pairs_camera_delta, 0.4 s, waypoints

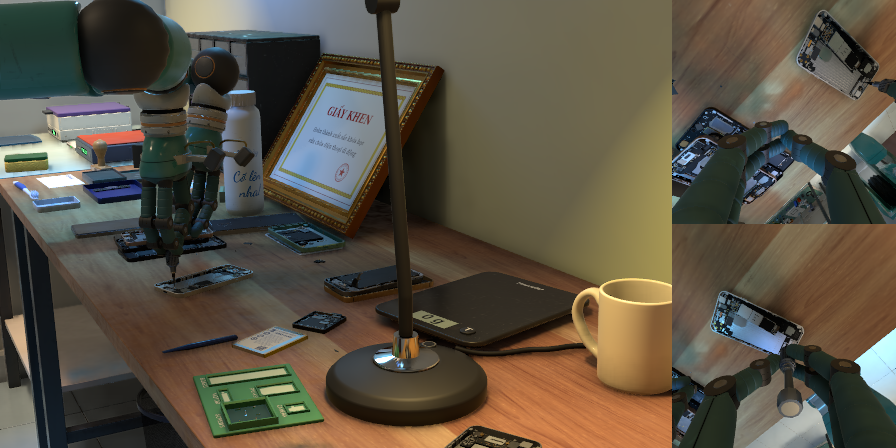R -219 25 1240, 3 97 24, -29 24 -93, 4, tips 0 -11 144, 12 10 146, -12 11 146. L -221 3 1384, -17 98 0, -34 -6 -94, 0, tips 0 5 145, 12 -3 147, -12 -5 146. Base. Camera 391, -2 -97 -25

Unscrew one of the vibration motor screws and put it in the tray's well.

R: position x=+2 y=-9 z=-3 rotation rx=+0.6 ry=+25.7 rz=+6.5 grip=-4 thumb thumb_x=+0 thumb_y=+20 thumb_z=-11 index index_x=+0 index_y=-17 index_z=-8 middle middle_x=+0 middle_y=-19 middle_z=-9 | L: position x=+0 y=+0 z=+0 thumb thumb_x=+0 thumb_y=-2 thumb_z=+0 index index_x=+0 index_y=+2 index_z=-1 middle middle_x=+0 middle_y=+1 middle_z=-1 | base forward=+0 left=+0 turn_left=+0.0
